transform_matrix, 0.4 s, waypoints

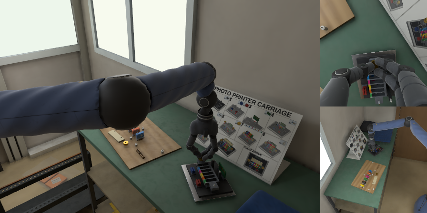R -51 -1078 77, 0 0 -100, -45 -89 0, 0, tips 0 -9 173, 15 12 176, -15 12 176. Base. Camera -691 -567 736, 79 -39 -47, -45 -89 -1
matrix: 0.893 -0.449 0.002 -0.051 -0.449 -0.893 0.004 -1.078 0.000 -0.005 -1.000 0.077; gripper: 0.000; thumb: 0.000 -0.009 0.173; index: 0.015 0.012 0.176; middle: -0.015 0.012 0.176
base: 0.000 0.000 0.000

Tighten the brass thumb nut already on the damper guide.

matrix: 0.895 -0.446 0.003 -0.049 -0.446 -0.895 0.004 -1.079 0.001 -0.005 -1.000 0.075; gripper: 0.004; thumb: 0.000 -0.016 0.174; index: 0.015 0.016 0.176; middle: -0.015 0.017 0.176
